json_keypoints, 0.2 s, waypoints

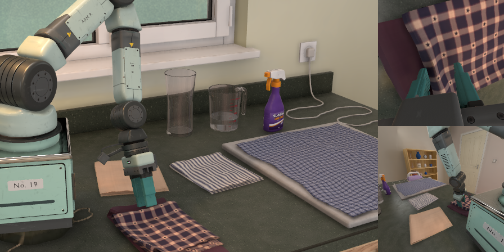R 282 -16 49, 14 -38 -91, 31 -86 41, 40. Camera 72 -1424 767, 21 92 -34, 98 -22 2
{"arm": {"points": [265.3, 30.1, 158.1, 272.9, 10.1, 36.3, 291.7, -41.5, 60.8]}}

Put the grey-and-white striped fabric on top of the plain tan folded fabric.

{"arm": {"points": [281.6, 61.3, 186.7, 280.9, 62.3, 57.6, 311.5, -21.1, 91.9]}}
